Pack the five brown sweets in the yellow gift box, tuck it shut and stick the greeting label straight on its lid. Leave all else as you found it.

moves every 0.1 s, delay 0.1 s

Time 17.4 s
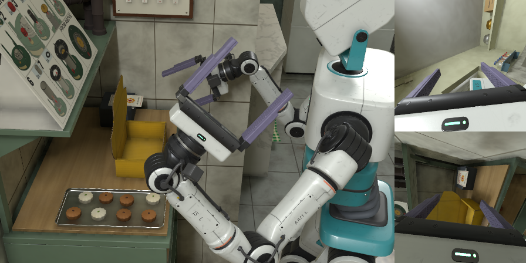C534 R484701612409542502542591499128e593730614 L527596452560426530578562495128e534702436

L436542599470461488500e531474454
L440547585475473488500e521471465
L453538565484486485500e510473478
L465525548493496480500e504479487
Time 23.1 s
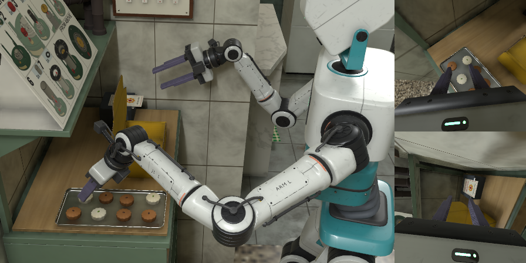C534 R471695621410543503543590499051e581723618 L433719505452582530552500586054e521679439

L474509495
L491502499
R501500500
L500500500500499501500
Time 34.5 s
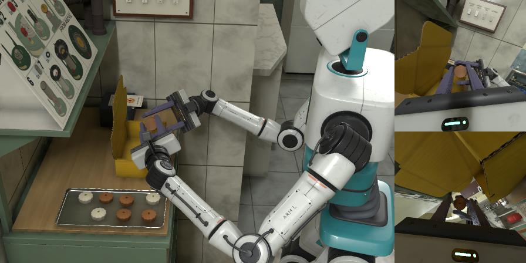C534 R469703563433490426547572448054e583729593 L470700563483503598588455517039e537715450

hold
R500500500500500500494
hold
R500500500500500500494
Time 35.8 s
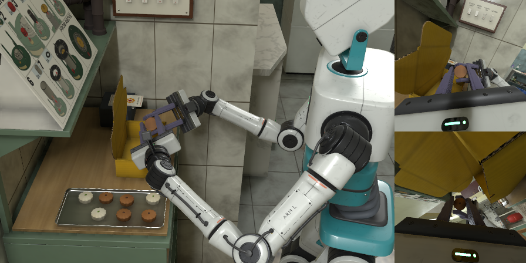C534 R469703563433490426547572448038e583729593 L470699563483504598588455517040e537715450

hold
hold
L501501490
L503500472499500500500
R500501499506499501500 L501502463495498499500e508487466
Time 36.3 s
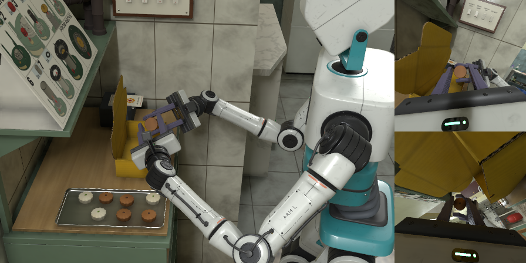C534 R468703563433490426547572448038e583729593 L470699562483503598588455517051e538715449

R499503499516496503500 L498507466488496497500e500475462
R498505500523495504500 L494511474483494495500
R497506501524495505500 L491512480481493495500
R497505501524495506500 L490513482480493496500
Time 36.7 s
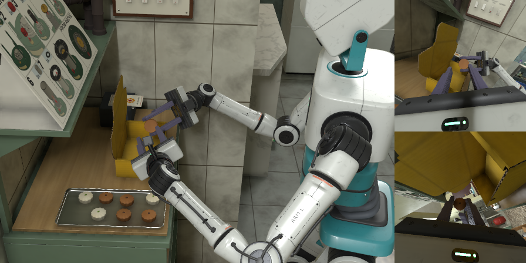C534 R468705563437503422545583466038e580727599 L470702547477520595584454529051e539705434

R497506502525495505500 L490513482480493495500
R497506502525495505500 L488513482480493495500
R497506502524495505500 L486514481480493495500
R497506503524495505500 L483515481480493495500
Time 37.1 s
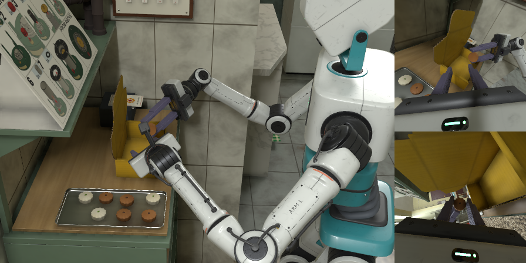C534 R467707563442526423538593503038e574721608 L465708539471549582576460551051e534693430

R497506503524495505500 L481515482480493495500
R497505503524494505500 L477515483480492496500
R497505504524494505500 L474516483480492496500
R497505504524495505500 L472516483480493495500
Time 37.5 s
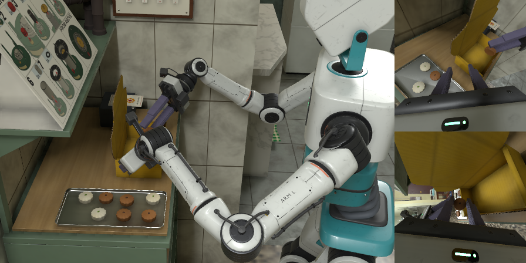C534 R465710565444548432527588539038e568715614 L457714531467573560567473569051e526687436

R497505504524495505500 L472515482480493495500
R496505505524495505500 L472515482480492496500
R496505505524495505500 L472515482480492496500
R496504505524495505500 L479511487485494497500
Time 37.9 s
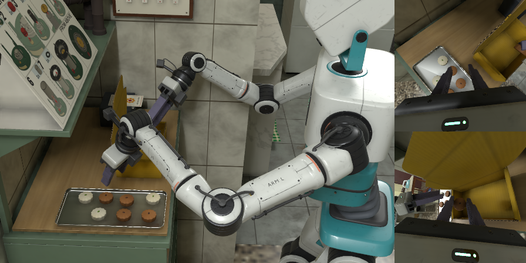C534 R464712567444565449516569571038e563708617 L445721523469590532556490582051e516681449

R496504505524495505500 L490505494493497499500
R496504505524495505500
R496505504523495505500
R496506504521495505500
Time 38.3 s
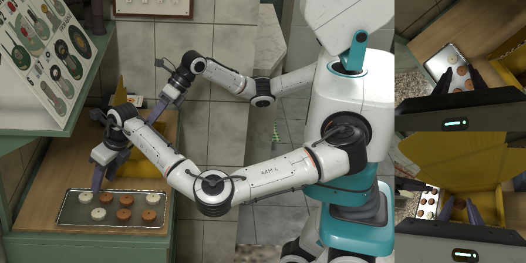C534 R462714569441575471505539592038e559702618 L439724519471594518552500586051e513678458

R497505504519496504500
R497507504517497503500
R497512504516497503500
R498524503512497503500
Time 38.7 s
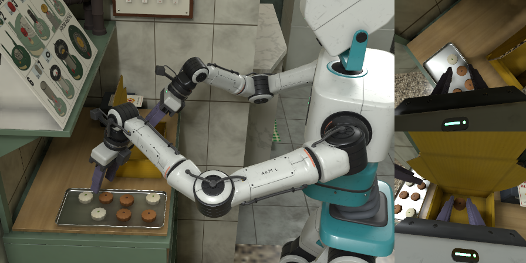C534 R460717571437577490497511599038e557699617 L439724519471594518552500586051e513678457

R499539501
R500541501
R501528500
R501514500
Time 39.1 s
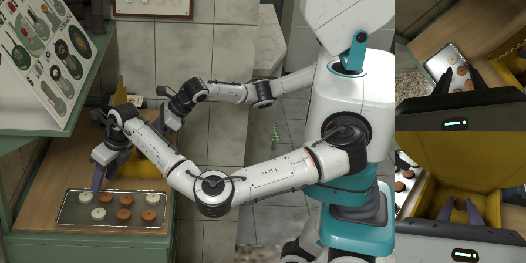C534 R459731572435576496494500600038e560704617 L439724519471594518552500586051e513678457

R500506500
R500502500500500500510
R500501500500500500508
hold
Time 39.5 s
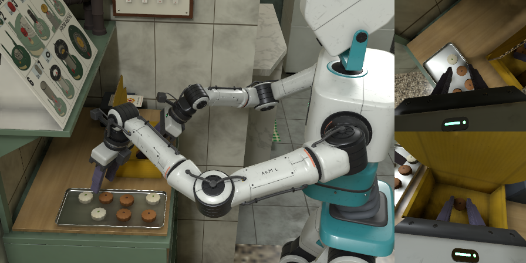C534 R459735572434575496494500600038e561706617 L439724519471594518552500586051e513678457

hold
hold
hold
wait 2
R502476500 L500513502
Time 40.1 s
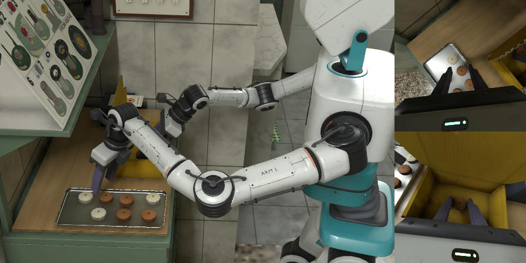C534 R459735572435576496494500600046e562706617 L439724519471594518552500586051e513678457

R504454500499501500500 L501524503
R506450505496504501500 L501523502
R507457511491507502500 L500514501
R506469519486511504500 L500509500
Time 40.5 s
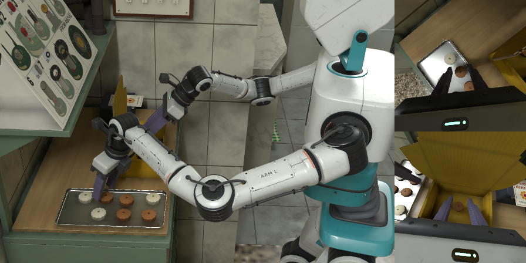C534 R461720572434575496496503600046e559702618 L439732520471594518552500586051e514681458

R506482523483514504503 L500505500500500500484
R506489525481516505500
R505490525481516505500
R505490526481516505500e518514509 L500500500
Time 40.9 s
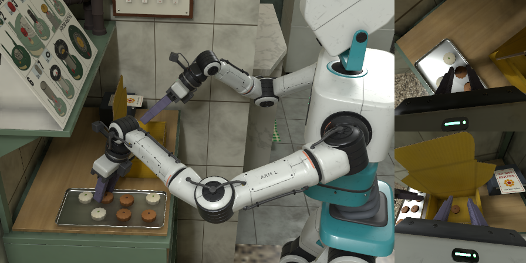C534 R464709583427568491518531593048e563705622 L439734520471594518552500586039e514682458

R505490526481516506500
R506491526481516506500 L500500500500500500495
R506490526481515505500
R506490526481515505500
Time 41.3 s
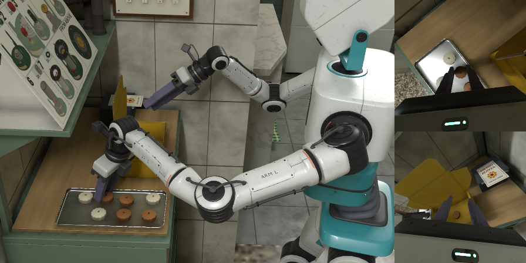C534 R466705595420560490535559573049e571712625 L439734520471594518552500586038e514682458

R505490526481516505500
R505490527481516505500
R506490527482516505500 L500499500
R506491527482516505500 L500492500
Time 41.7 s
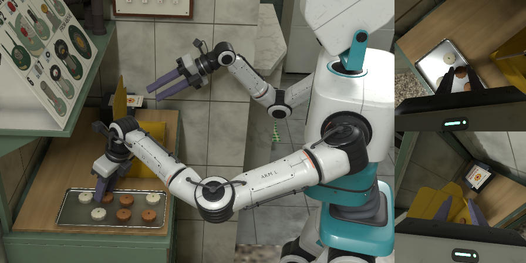C534 R468700605415552492543577547049e577718624 L439734520471594518552500586038e514682458

R506490527481516506500 L500485500
R506490527481516506500 L500482500
R506492525483514505500 L500483500
R504495516490509503500 L500490500
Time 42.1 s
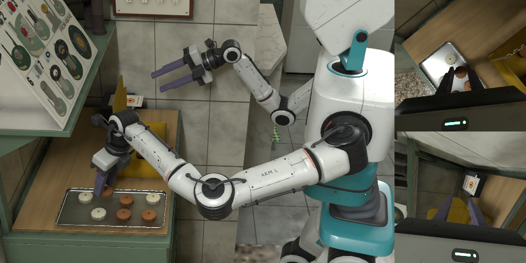C534 R471696619410544500544590507049e581722620 L439728520471594518552500586038e513680458

L500496500
R500500500500501500500
hold
R500500500 L503499501
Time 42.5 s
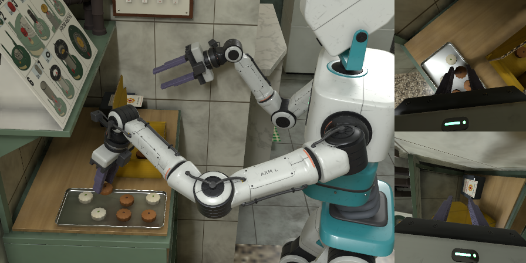C534 R471695621409542503542591499049e581723618 L439726520471594518552500586038e513679458

L518489505e501495491
L535479508
L546479510
L551486512
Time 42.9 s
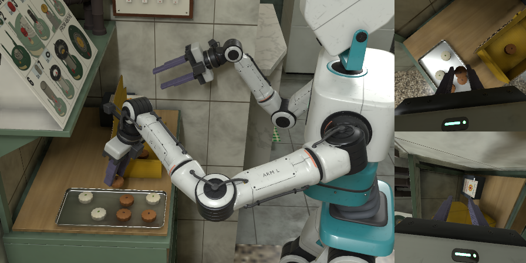C534 R471695621409542503542591499049e581723618 L449720523470594518551500586038e514678454

L551489516
L546489522
L526492535
L504496547
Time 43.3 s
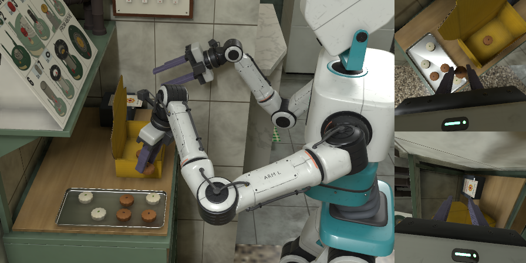C534 R471695621409542503542591499049e581723618 L469715532470594518552500586038e514679452

L491499553
L487500554
L485499553
L484499553
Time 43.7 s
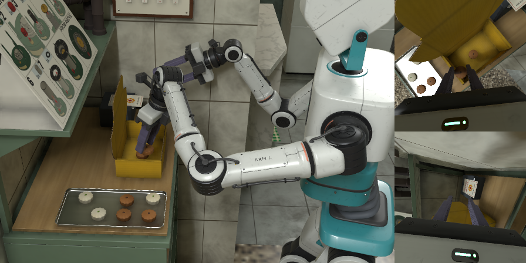C534 R471695621410543503543590499049e581723618 L466715552472594517552500586038e510676474

L484499554
L485501553
L486507547
L487513541
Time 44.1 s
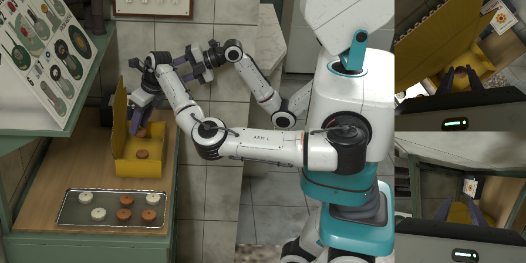C534 R471695621410543503543590499049e581723618 L459715574472594517552500586038e512670499

L491526528
L495542513
L497542504
L499528500
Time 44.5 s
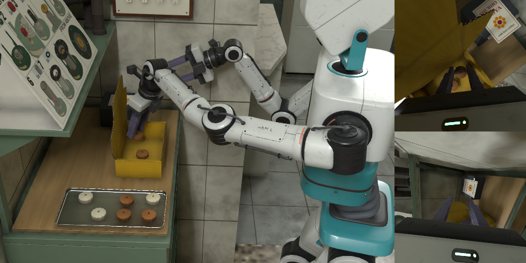C534 R471695621410543503543591499049e581723618 L455729587471594517552500586038e519670515

L500514500
L499506500500500500510
L500502500500500500509
hold
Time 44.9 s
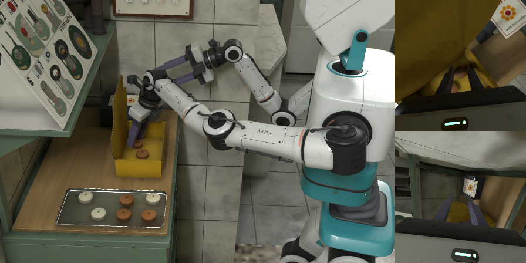C534 R471695621410542503542591499049e581723618 L454735587471594518552500586038e520674515

hold
hold
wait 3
L500477499e495485498
L501455497e492476492
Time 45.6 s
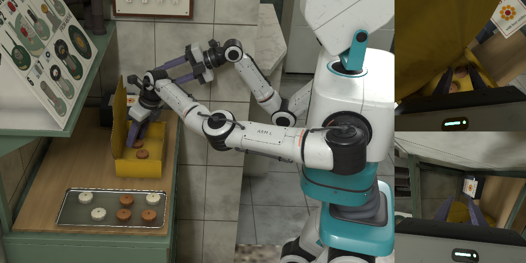C534 R471695621410542503542591499049e581723618 L454735587471594518552500586047e519674515

L506455484e485487476
L511469471
L513481459
L517489452
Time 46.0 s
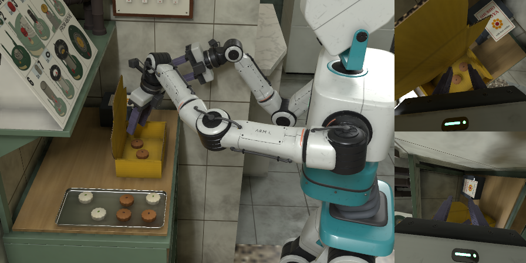C534 R471695621409542503542591499049e581723618 L457717580470594518552500586047e514669504

L519493448
L519494447
L518495448
L518496448499500499503
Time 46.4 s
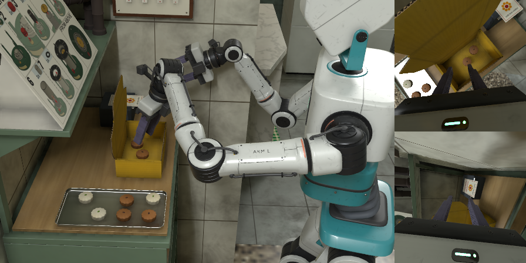C534 R471695621409542503542591499049e581723618 L465713559470593519552500586047e510675479

L508501449e505503452
L495510450
L482518455
L473523460
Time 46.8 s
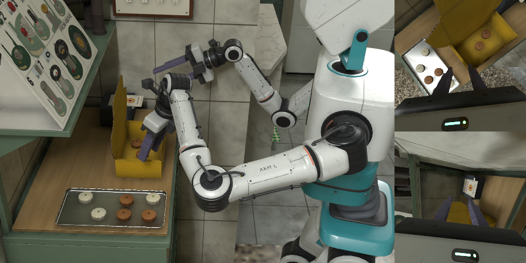C534 R471695621409542503542591499049e581723618 L469713536470593518552500586050e513677458

L468525463
L468525464
L478516476
L492506491
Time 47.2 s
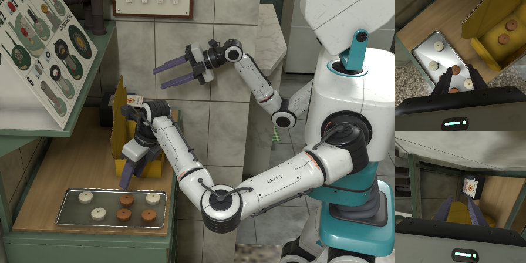C534 R471695621410542503542591499049e581723618 L457724519471594518552500586050e517681447

L499500500
L500500500
L500501500
L500513501
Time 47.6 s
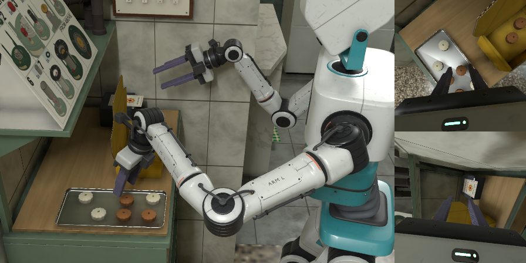C534 R471695621410542503542591499049e581723618 L454725517471594518552500586050e518681446

L499528502
L499527502
L500514501
L501505500
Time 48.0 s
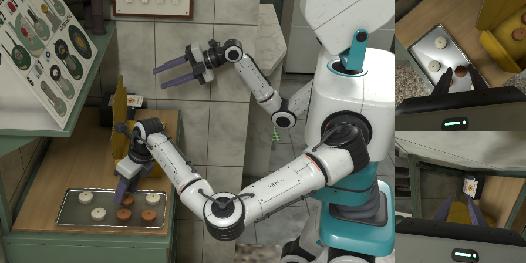C534 R471695621410543503543590499049e581723618 L454734517471594518552500586050e519685447

hold
hold
L500500500500500500484
hold
hold
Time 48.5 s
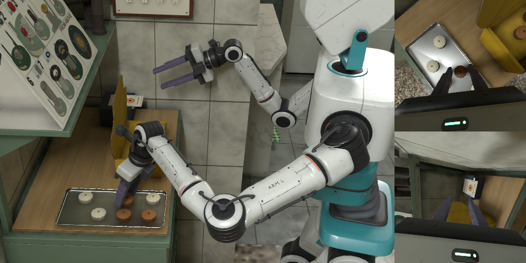C534 R471695621410542503542591499049e581723618 L454735517470594518552500586050e519685446

hold
hold
hold
L500499501500500500495
L500487501
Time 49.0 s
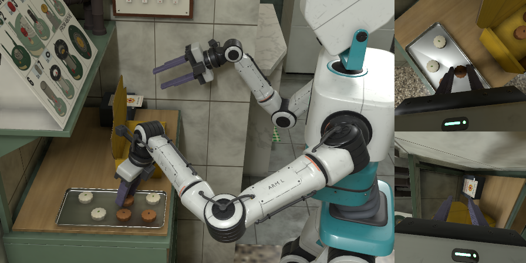C534 R471695621410542503542591499049e581723618 L454735517470594518552500586039e519685446

L500473500
L500477499
L500491499
hold
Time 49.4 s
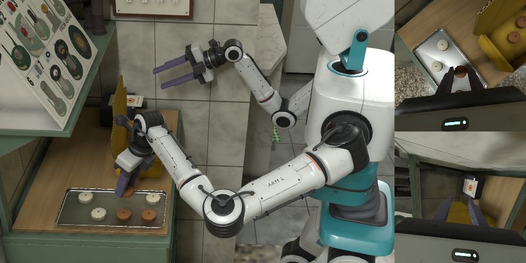C534 R471695621409542503542591499049e581723618 L454728517470594518552500586039e518682447

hold
L500486516500494500500
L500474533500488500500e484487535
L500476544499484500500e483485546
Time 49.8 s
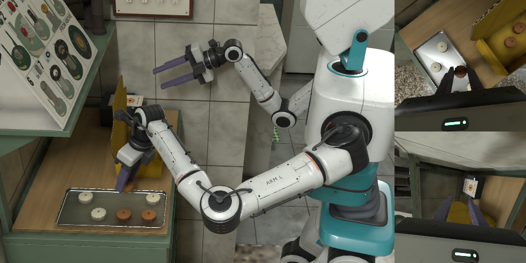C534 R471695621410542503542591499049e581723618 L454723522470594516546500589039e517682449

L501485548500482500500
L501491549500482500500
L501495549500482501500
L501503548500483501500
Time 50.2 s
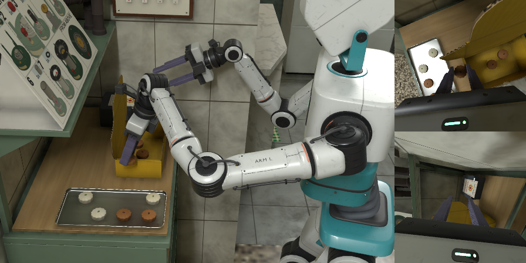C534 R471695621410543503543591499049e581723618 L454717543467594507521500598039e510676472

L502514542501485501500
L501532526501491501500
L500545509501497501500
L499538501
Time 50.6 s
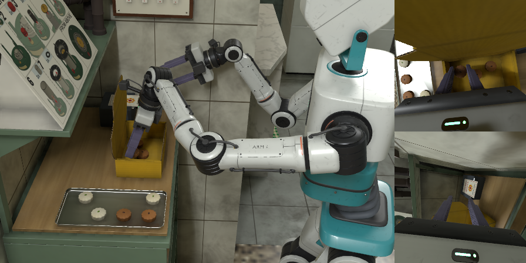C534 R471695621410542503542591499049e581723618 L454727558466594500502501600039e511676492

L499521499e501508497
L500509500500500500500e500501498
L500504499500500500510
L500501500500500500508
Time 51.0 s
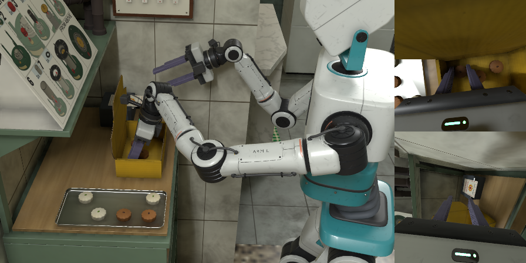C534 R471695621410543503543591499049e581723618 L454735558465594501502500600039e512681492

L500500500
hold
hold
hold
L500476499
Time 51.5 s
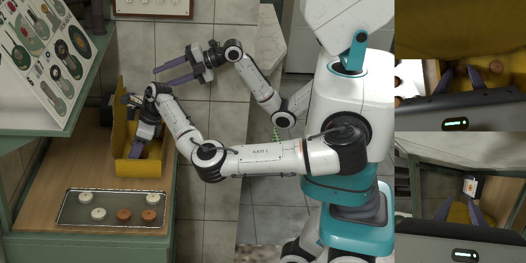C534 R471695621410542503542591499049e581723618 L454735558465594501502500600047e512682492

L502454497
L511452488
L521462477500500499500
L528474467
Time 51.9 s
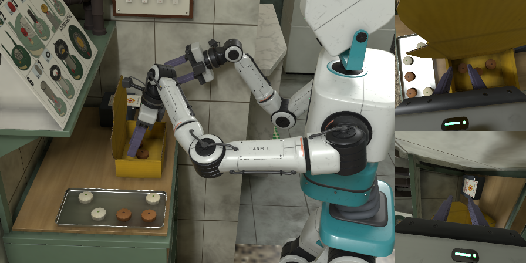C534 R471695621409542503542591499049e581723618 L457719554465594501503500600047e511676489

L531484461500500499503e496496457
L524494455e498490449
L512501450499500499500e502489447
L496510450e506496453
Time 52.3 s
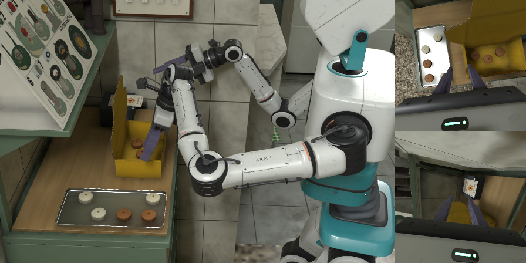C534 R471695621409542503542591499049e581723618 L469712537465594502503499600047e510674470

L483517452499499499504e509501459
L477520454
L475519454500500499500
L475518453
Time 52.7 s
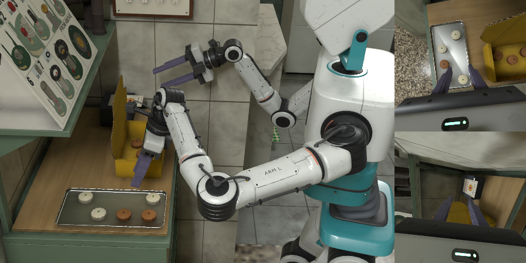C534 R471695621409542503542591499049e581723618 L462719516465594501502500600051e514674451

L477516456
L486510473
hold
L500500500
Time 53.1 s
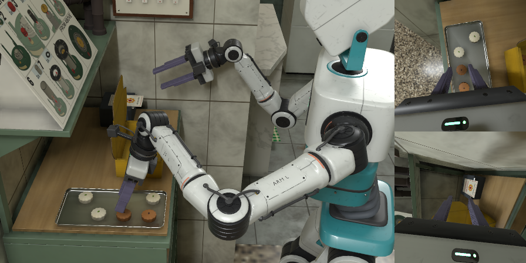C534 R471695621410542503542591499049e581723618 L454725500466594501502499600051e520676440

hold
L500502500
L498516502
L496530503
